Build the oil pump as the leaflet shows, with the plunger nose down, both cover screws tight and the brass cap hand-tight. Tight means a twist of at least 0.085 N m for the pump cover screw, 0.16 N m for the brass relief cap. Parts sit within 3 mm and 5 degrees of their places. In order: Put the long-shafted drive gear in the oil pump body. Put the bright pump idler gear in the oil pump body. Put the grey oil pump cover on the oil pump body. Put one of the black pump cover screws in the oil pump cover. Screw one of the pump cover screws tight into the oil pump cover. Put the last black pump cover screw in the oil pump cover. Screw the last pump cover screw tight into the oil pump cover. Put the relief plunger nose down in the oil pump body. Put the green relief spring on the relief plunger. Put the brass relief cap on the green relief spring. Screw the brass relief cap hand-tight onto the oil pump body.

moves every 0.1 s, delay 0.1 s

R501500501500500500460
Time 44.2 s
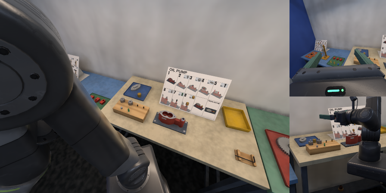C544 R403576301492507599600503508110e465508272

R503503506499501500460
R507508513497502501460
R512514523495503502460
R517520531494504502460
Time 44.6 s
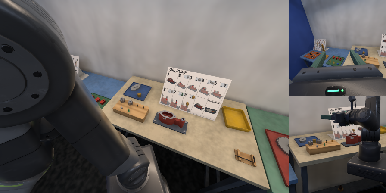C544 R405578304494510599600504506069e466508273

R519523536493505501500
R520523537493506501500
R520524536492506502500
R519524536492506502500
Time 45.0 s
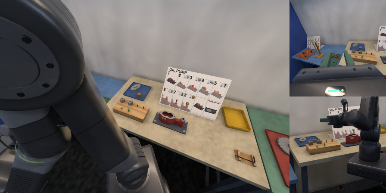C544 R414589321502521598600507496040e468507278

R519524536492505502500
R519524536492505502500
R520524536492505501500
R519524536492505501500
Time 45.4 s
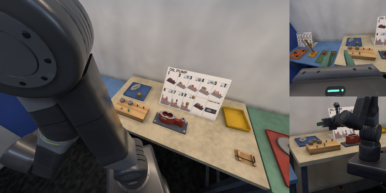C544 R422600336510532594599508487040e468507282

R519524536493505501500
R519524535493505501500
R519524535492505501500
R519524535492505501500
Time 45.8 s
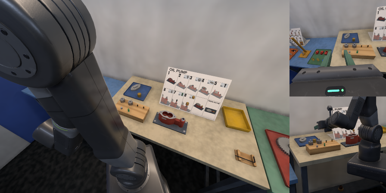C544 R429609350516541590598508480040e465507286

R519524536492505501500
R518524536492505501500
R518524535492505501500
R519524535492504501500
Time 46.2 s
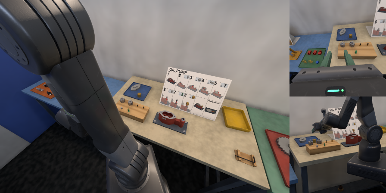C544 R438621367523553582595506470040e459509297

R519524535492504501500
R518524535492505501500
R517522534493504500500
R516520531493504500500
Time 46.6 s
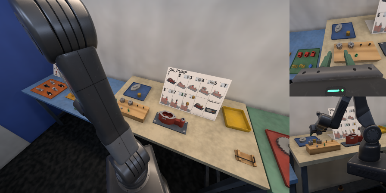C544 R445631381527562573593502463040e457513311

R513516524494503500500
R509511516496502500500
R505506509
hold
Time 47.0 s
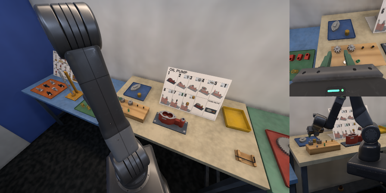C544 R449636389530567568592500460040e456515318

hold
hold
R501499499
hold
R501499499
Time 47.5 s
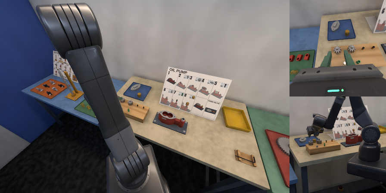C544 R450637390530567568592500460040e456516320

R501499499
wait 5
R502505504
R503510509
R505515513
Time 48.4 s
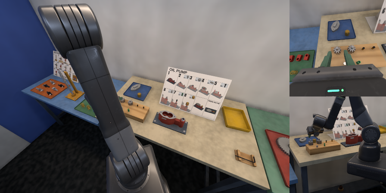C544 R450638391530567568592500460040e456516321

R505516514
R505515513
R505513512
R504511510
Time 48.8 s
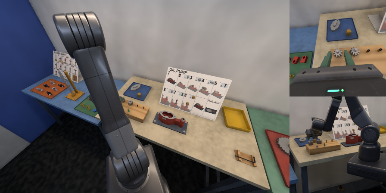C544 R452645397530567568592500460040e455522332

R504509509
R504506507
R504505506
hold
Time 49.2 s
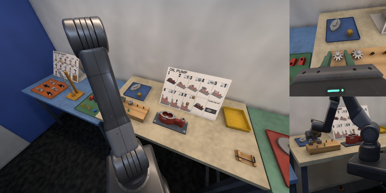C544 R454648400530567568592500460040e455524336

hold
hold
R501499499500500500460
hold
hold
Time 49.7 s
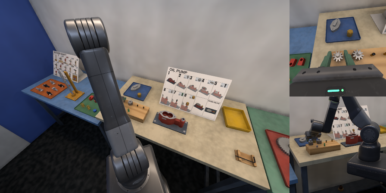C544 R454649401530567568592500460040e455524337

R500500499
hold
hold
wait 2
R500490499
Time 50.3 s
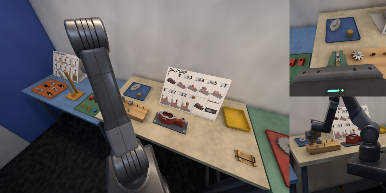C544 R454649401530567568592500460011e455524337

R500479499
R501466499
R502458498
R510456495501503500500
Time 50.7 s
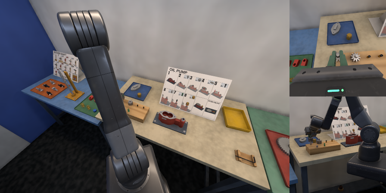C544 R454636401530567568592500460011e460517325

R521460490501505500500
R537473482500508500500
R550487476500512500500
R556496474500513499500
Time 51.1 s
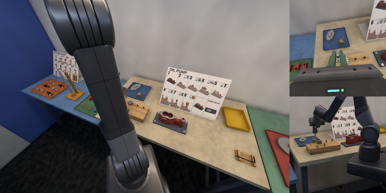C544 R468625394537567564586501450011e469511311

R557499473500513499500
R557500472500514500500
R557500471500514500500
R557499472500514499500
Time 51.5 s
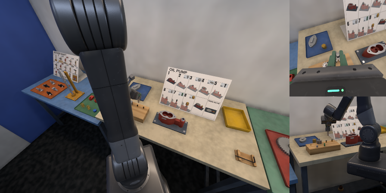C544 R493624383549567556575500434011e477508304

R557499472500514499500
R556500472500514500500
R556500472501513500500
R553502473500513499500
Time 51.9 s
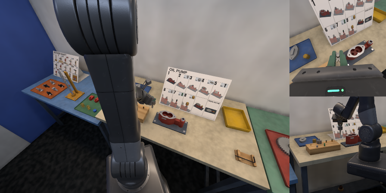C544 R517624371559567546561501421000e483507299

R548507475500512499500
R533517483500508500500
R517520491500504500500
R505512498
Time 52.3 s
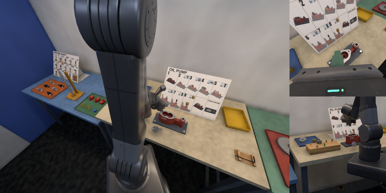C544 R531630364564567538551501414000e489508304

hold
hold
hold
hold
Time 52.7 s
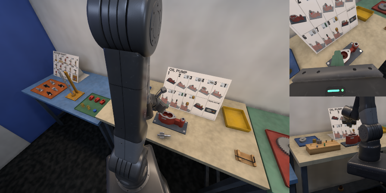C544 R532631364564567538551500414000e490509305

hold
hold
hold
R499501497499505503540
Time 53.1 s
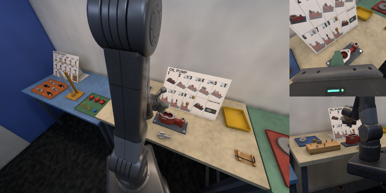C544 R532631364564567538551500414000e490509305

R499502495497511506540
R497503494496515507540
R496503493496517509540
R495504491497520511522
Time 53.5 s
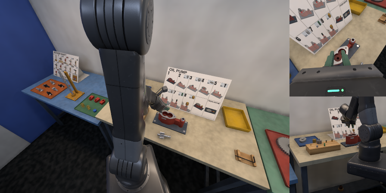C544 R531632362563574524536500407034e487509306

R494505489497524512500
R493506488498528515500
R491507488499532517500
R489507488501534518500
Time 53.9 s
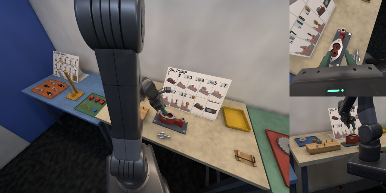C544 R529634357551586501499501400045e484509307

R489506489504535517500
R489505489506536516500
R489505490507537515500
R490505492509537513500
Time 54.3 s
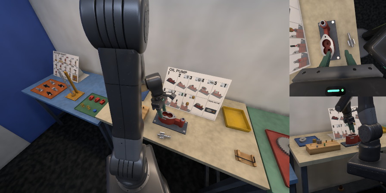C544 R523637352521597487443501418045e486509308

R490505493510536511500
R491504493511536509500
R491504493511537507500
R492504493511537505500
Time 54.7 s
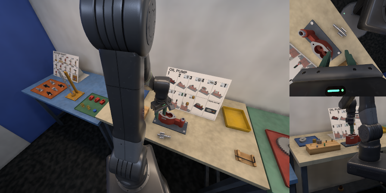C544 R520639350503600495411501454045e487508304

R493505494511537503500
R494505494511537501500
R495504493510537500500
R495503493509535499500
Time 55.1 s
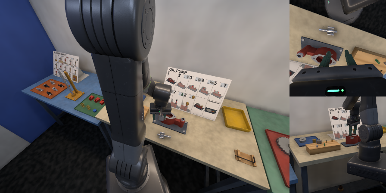C544 R517641348501599511400500508045e486507298

R496503494507532498500
R496503494505528498500
R497503495504526498500
R498503495504524497500
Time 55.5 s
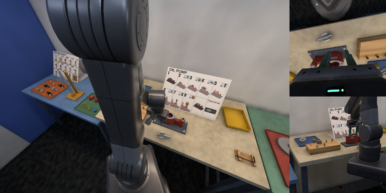C544 R515643345512598518417500555045e484507293

R498503495503522497500
R497502494503521498500
R498502495503522498500
R498502494503523497500
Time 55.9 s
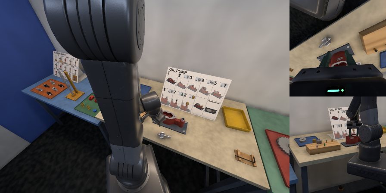C544 R515643343520596517435500576045e483507294

R498503493502524496500
R497503492502528495500
R497504491502532495500
R496506490502534495500
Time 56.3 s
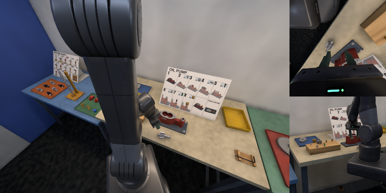C544 R514645339534594508475501597045e482507299

R496508489501535494500
R496513490500531495500
R497517493500524496500
R499517495500514498500
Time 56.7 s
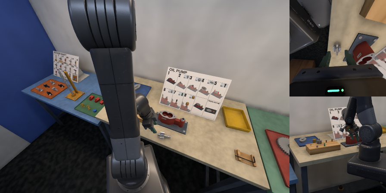C544 R512650335541591492519500598045e479510314

R499513498500505499500
R499507498
hold
R500500500
